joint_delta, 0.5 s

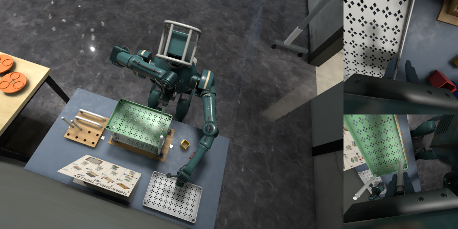R joints 143 7 -96 79 142 -102 -12, 327 28 1130, -1 -2 -100, -100 6 1, 16. L joints 89 21 -118 42 -68 71 -73, 624 255 707, 0 -1 -100, -100 1 0, 26. Torso joints 246. Base. Camera 763 111 1949, -42 -3 -91, -30 95 10

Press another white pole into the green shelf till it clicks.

R477455520524488568522484
